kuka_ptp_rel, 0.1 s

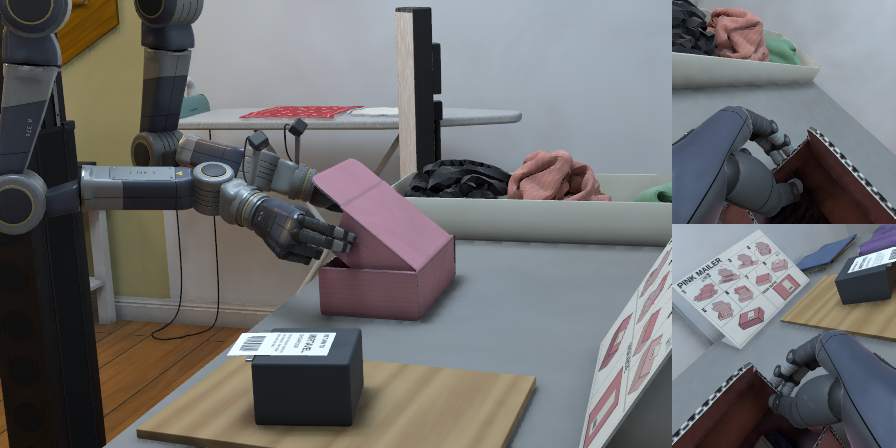R joints -30 -7 0 92 -68 -46 152, 515 -113 878, 83 37 -42, 41 -91 1, 1, tips 15 39 125, 25 56 125, 8 54 125, -10 43 56, -22 42 51. L joints -11 -7 -16 92 -68 -42 149, 519 105 876, 81 -40 -42, -44 -90 0, 22, tips 16 -29 125, 24 -66 125, 6 -65 125, -10 -41 64, -22 -40 57. Torso joints 631. Base. Camera 974 -1471 1225, -32 92 -22, 95 32 -4

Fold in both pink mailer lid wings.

R: GRIP(0.0)
L: PTP_REL {A1 0.03, A2 -0.34, A3 0.02, A4 0.44, A5 0.03, A6 0.01, A7 -0.17}
L: GRIP(21.1)
